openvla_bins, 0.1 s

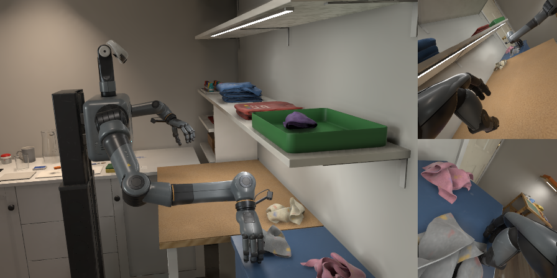R 143 360 1186, 3 97 22, 7 22 -97, 31, tips 17 23 123, 26 72 125, 6 69 125, -15 69 121. L -129 14 1980, 30 95 0, -70 22 67, 50, tips 17 -13 124, 27 -80 125, 6 -80 124, -16 -80 121. Base. Camera 1463, -4 -97 -22

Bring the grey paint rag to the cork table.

128 128 128 128 128 128 62 128 128 128 128 128 128 128 127 128 128 127 128 128 128 128 128 128 128 132 128 128 128 128 128 128 128 128 128 128 128 128 128 128 128
